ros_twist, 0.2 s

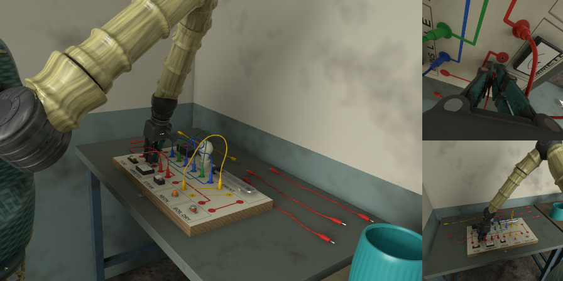R 669 -72 61, 10 31 -95, -94 33 0, 10. Base. Camera -364 -817 566, 85 42 -33, 46 -89 5

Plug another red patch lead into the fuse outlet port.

twist: {linear: {x: 0.000, y: 0.000, z: 0.020}, angular: {x: 0.08, y: -0.03, z: 0.00}}
gripper: {position: 0.000}
cmd_vel: {linear: {x: 0.000, y: 0.000}, angular: {z: 0.00}}
